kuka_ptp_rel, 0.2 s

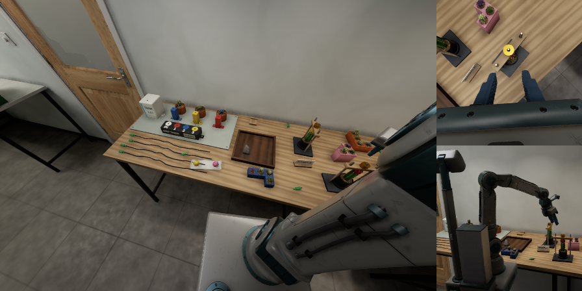R joints 37 -2 -14 118 1 39 -4, 343 -347 284, 28 -31 -91, -74 -67 0, 40. Torso joints 525. Base. Camera 0 159 682, 64 8 -77, 12 -99 0

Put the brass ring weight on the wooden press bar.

END
